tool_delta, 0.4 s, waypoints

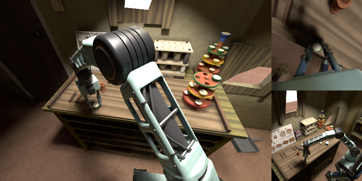R -237 552 437, 0 100 0, 81 0 58, 38. Base. Head 8 45. Camera 605, 0 71 71, 100 0 0

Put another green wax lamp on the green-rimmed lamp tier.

R441602421500500502489 E500500
